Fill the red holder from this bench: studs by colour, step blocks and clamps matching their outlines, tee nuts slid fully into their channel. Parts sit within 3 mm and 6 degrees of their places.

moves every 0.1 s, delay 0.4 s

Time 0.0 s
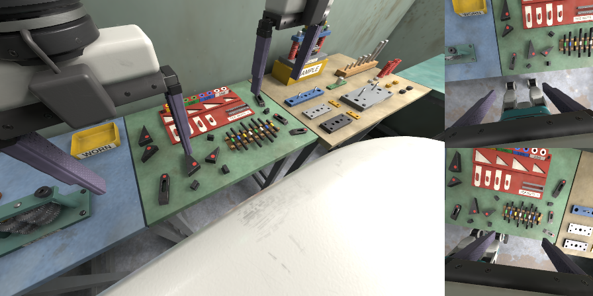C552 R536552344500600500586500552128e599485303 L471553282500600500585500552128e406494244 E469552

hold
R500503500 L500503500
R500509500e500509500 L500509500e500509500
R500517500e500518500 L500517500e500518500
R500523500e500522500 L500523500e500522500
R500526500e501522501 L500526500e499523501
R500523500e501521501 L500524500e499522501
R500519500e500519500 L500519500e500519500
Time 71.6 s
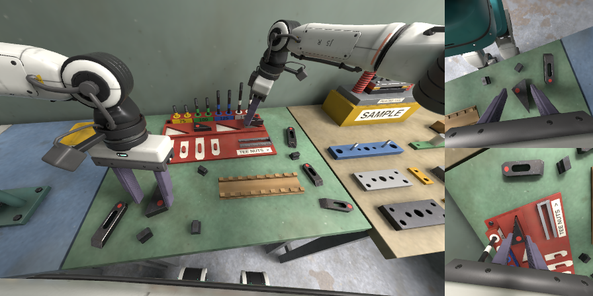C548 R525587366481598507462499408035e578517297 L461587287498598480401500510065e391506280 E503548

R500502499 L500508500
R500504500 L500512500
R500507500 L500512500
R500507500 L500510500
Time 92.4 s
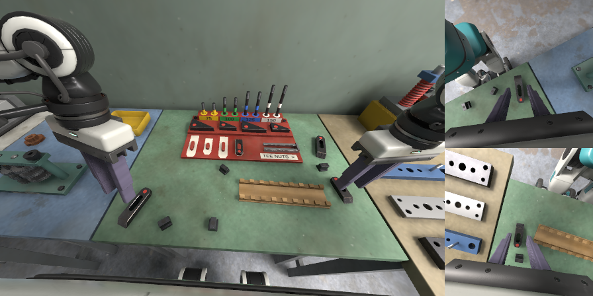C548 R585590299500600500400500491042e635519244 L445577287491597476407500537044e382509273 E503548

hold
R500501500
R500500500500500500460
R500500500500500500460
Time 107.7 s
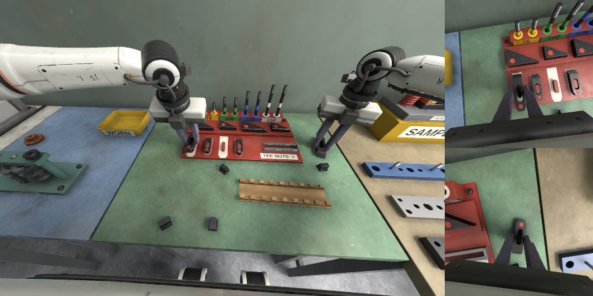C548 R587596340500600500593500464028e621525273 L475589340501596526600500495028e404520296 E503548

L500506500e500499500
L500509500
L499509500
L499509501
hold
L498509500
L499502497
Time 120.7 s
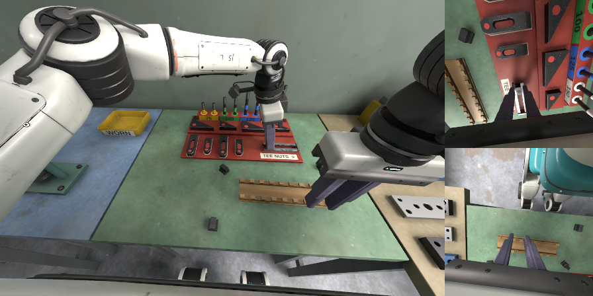C548 R552576282500600500401500510030e622500258 L541591338524597499505500600023e460515302 E503548

R468506497 L475481493500508500500e473483500
R455509497 L457481488500513500507
R446510496 L445485485500516500500
R443511495e441483534 L442489483499518500500
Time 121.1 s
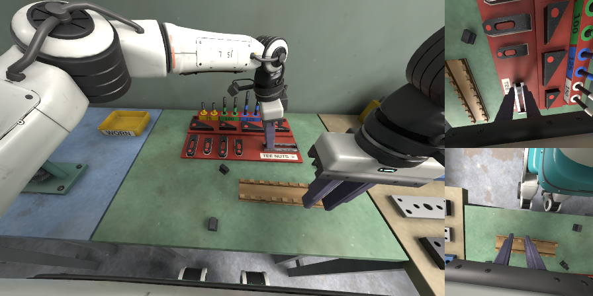C548 R548577281500600500401500510030e619498261 L539587337524597499506500600023e458513302 E503548

R443512495e437487529 L440492482499519500500
R443512495 L439494482499519501500
R445511495 L439496482500518501500
R450509496 L440496482499518501500e451501483
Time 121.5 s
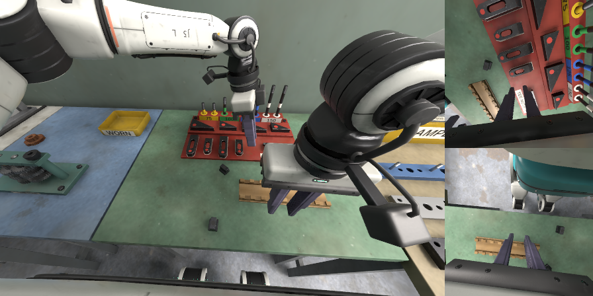C548 R526581279501600500401501510030e596490276 L518580331524597494528499596030e435507301 E503548

R463507498 L441496482499518501500e455502481
R477504499 L446496484499517501500e460505481
R490502499 L460497488499513501500e472505485
L475499492499508501500
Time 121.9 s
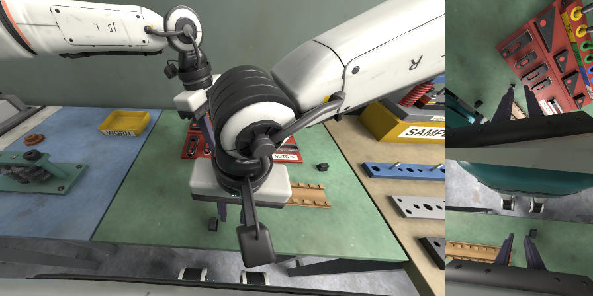C548 R502586277501600500401501510030e570488285 L492578323521597488553499585030e412507295 E503548

L488500496499504501500
R500500501 L496500499
hold
R500500500 L500500500500500500500
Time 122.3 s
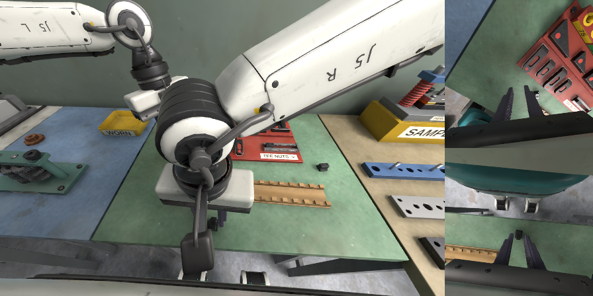C548 R496587277500600500401500510030e564489286 L474577317518597484569499573030e398509288 E503548

hold
R500501500
R500505500500498500500
R500511499500497500500
R499513499
R499511500
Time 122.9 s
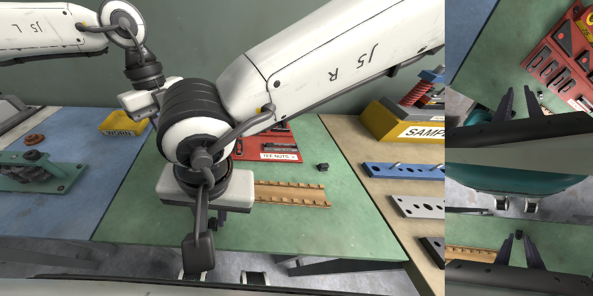C548 R496587277500600500401500510030e564489286 L473577317518597483570500572030e398509288 E503548

R500508501
R501505500
hold
hold
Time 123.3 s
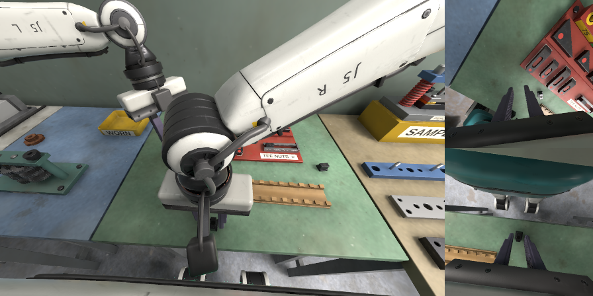C548 R496592276500600500400500508030e562491287 L473577317518597483570500572030e398509288 E503548

R499500500500500500470
hold
hold
hold
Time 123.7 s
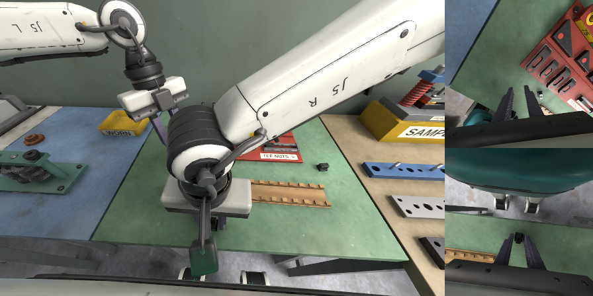C548 R496594276500600500400500508030e561491288 L473577317517597483570500572030e398509288 E503548

R500501501
hold
hold
hold
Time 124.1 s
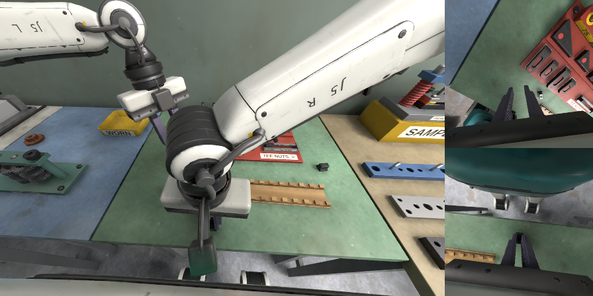C548 R496594277500600500400500508012e561491288 L473577317517597483570500572030e398509288 E503548

R501491500
R502481503501502500500
R509472515500510500500 L500500500
R516468529500520500500
R523474540500529500500
R527484546500534500500
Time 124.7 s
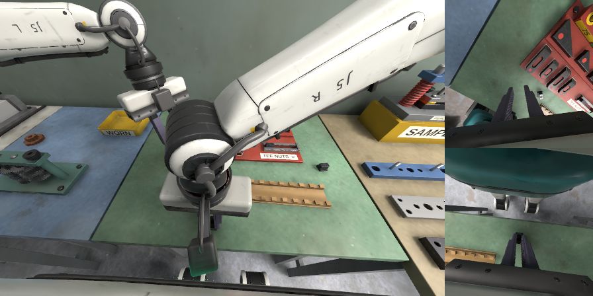C548 R496591277500600500400500508012e562491287 L473577317518597483570500572030e398509288 E503548

R529493549500536500500
R530497550500536499500 L501501500
R529499551500536499500 L508503500
R529501550501536499500 L517505499
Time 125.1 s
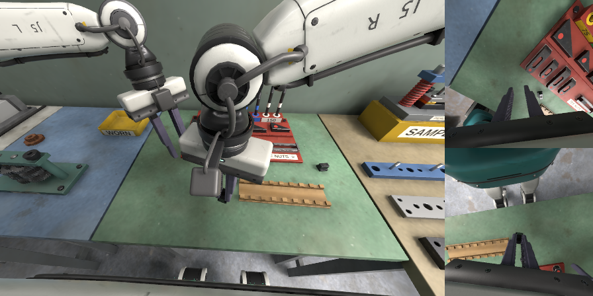C548 R505579293499600500412499548012e576487283 L473577317518597483570500572030e398510288 E503548

R529504550501536500500e503504502 L531510498
R529508549501535500500 L544515498
R527515546501532500500 L550517498e540500520
R522521539501528499500 L548516498
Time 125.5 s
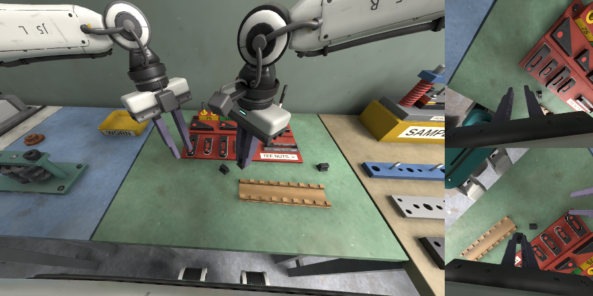C548 R517578313500600499445501583012e581488283 L475578317518597483569500572030e399510289 E503548

R513522524501517499500 L536512498
R505520510501507500500 L522507499
R500512502 L510502500
L503501500
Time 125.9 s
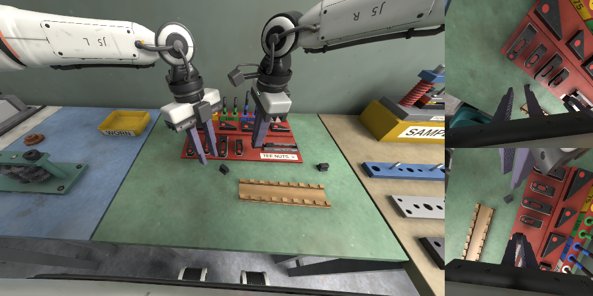C548 R529583333499600499493501600012e582492285 L494584316517597483570501572030e412510296 E503548

hold
hold
hold
hold
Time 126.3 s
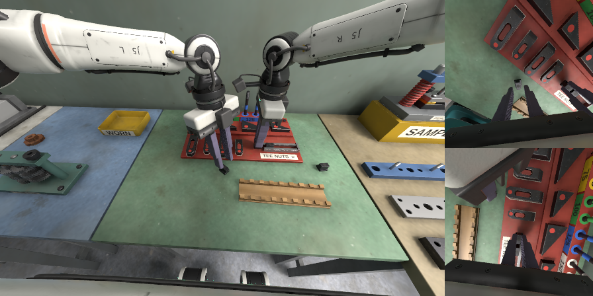C548 R531590338499600500505500600012e581496288 L503587316517597483570500572030e422511300 E503548

R502502500 L500505500
R504504500 L499510501
R506503500 L499513501
R508501499e508504500 L500511500
R513500499e514507499 L500508500
